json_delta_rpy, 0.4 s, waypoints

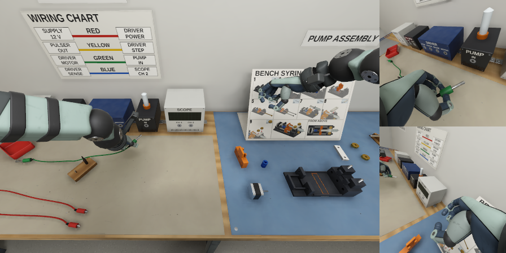R 541 -240 250, -19 40 -90, 90 43 0, 11, tips 14 23 90, 15 56 91, 5 37 63, -9 34 55. L 518 208 86, 27 -43 -86, -46 -84 28, 4, tips 15 -27 90, 15 -49 91, 5 -37 53, -9 -36 47. Base. Head 0 45. Camera 135 -5 570, 70 0 -71, 0 -100 0

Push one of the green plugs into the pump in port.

{"right": {"position": {"x": 0.1, "y": 2.7, "z": 0.5}, "rotation": {"roll": -0.2, "pitch": 0.0, "yaw": 0.0}, "thumb": {"thumb_x": -0.1, "thumb_y": -0.5, "thumb_z": 0.1}, "index": {"index_x": -0.3, "index_y": -0.8, "index_z": 0.0}, "middle": {"middle_x": 0.7, "middle_y": 0.1, "middle_z": -0.2}, "ring": {"ring_x": 0.3, "ring_y": -0.2, "ring_z": 0.7}}, "left": {"position": {"x": -0.1, "y": 2.0, "z": -0.4}, "rotation": {"roll": 0.2, "pitch": 0.1, "yaw": -0.3}, "grip": 0.00, "thumb": {"thumb_x": 0.6, "thumb_y": -6.6, "thumb_z": -2.7}, "index": {"index_x": 1.7, "index_y": 5.4, "index_z": -2.4}, "middle": {"middle_x": 0.0, "middle_y": 0.0, "middle_z": -0.1}, "ring": {"ring_x": 0.0, "ring_y": 1.0, "ring_z": 1.2}}, "base": {"forward": -1.0, "left": -7.0, "turn_left": 0.0}}
